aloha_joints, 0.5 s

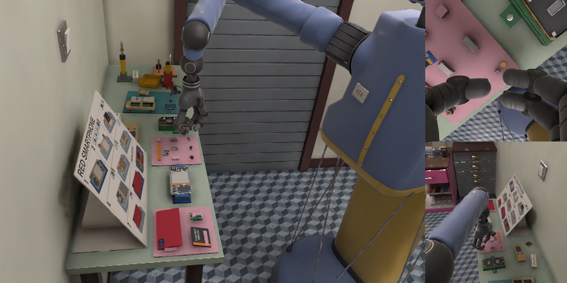R joints 118 61 -122 126 -76 6 -58, 590 -377 53, 0 1 -100, -86 -50 0, 12, tips 0 -18 158, 15 17 160, -15 17 160. Torso joints 585. Camera 997 709 800, -35 -75 -56, -92 38 7
[2.054, 1.070, -2.134, 2.207, -1.330, 0.103, -1.014, 0.08, 0.000, -0.018, 0.158, 0.015, 0.017, 0.160, -0.015, 0.017, 0.160, 0.585]

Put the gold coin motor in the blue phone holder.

[2.065, 1.102, -2.156, 2.213, -1.337, 0.086, -1.711, 0.08, 0.000, -0.018, 0.158, 0.015, 0.016, 0.160, -0.015, 0.016, 0.160, 0.585]
